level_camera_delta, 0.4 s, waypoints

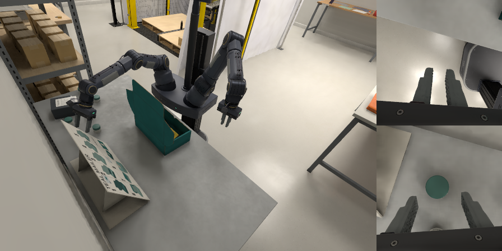R -487 802 758, -20 89 -41, -90 -1 44, 62. L 266 704 770, 0 100 0, -79 0 61, 18. Base. Camera 885, 7 69 72, 99 -10 0

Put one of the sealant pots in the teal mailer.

R490545474 L500500500 B500500500
